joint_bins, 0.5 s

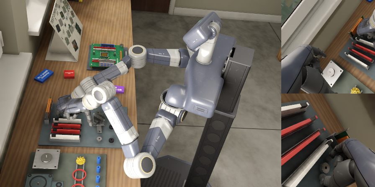R joints -25 85 -97 34 65 -52 29, 602 213 24, 13 -16 -98, 79 62 0, 19, tips 15 23 124, 15 71 125, 6 43 74, -10 40 66, -21 40 59. L joints 80 84 -47 103 80 -97 15, 431 396 251, 1 0 -100, -100 0 -1, 72, tips 15 13 123, 15 -106 123, 6 -43 74, -10 -40 66, -21 -39 59. Torso joints 462. Base. Camera -51 1276 1293, 19 -73 -66, -93 -35 11

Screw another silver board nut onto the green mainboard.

128 128 128 128 128 128 128 22 128 133 128 129 120 128 128 128 128 128 128 128 128 128 128 128 128 128 128 128 128 128 192 128 128 128 128 128 128 128 128 128 128 128 128 128 128 128 128 128 128 128
